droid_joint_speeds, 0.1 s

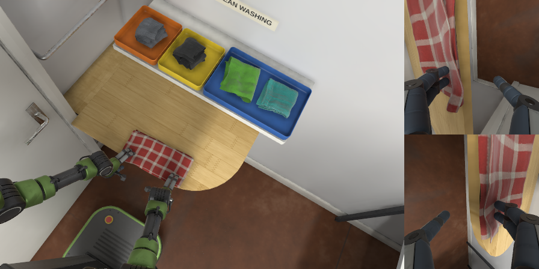R joints -20 -7 65 -1 -56 15, 429 -119 -17, 67 7 -74, 74 8 67, 81, tips 0 -49 146, 12 49 147, -12 49 147. L joints -20 -8 67 -1 -56 10, 421 118 -17, 66 -11 -74, -73 13 -67, 80, tips 0 49 146, 12 -48 146, -12 -48 147. Torso joints 841. Base. Camera 208 -242 1284, 37 9 -93, 50 -86 11

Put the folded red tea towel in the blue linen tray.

[-0.01, -0.05, 0.05, 0.00, 0.00, 0.01, 0.36, 0.000, 0.000, 0.000, 0.000, 0.000, 0.000, 0.000, 0.000, 0.000, -0.02, 0.00, -0.01, 0.00, 0.01, 0.02, 0.36, 0.000, 0.000, 0.000, 0.000, 0.000, 0.000, 0.000, 0.000, 0.000, -0.001, 0.000, 0.000, 0.00]
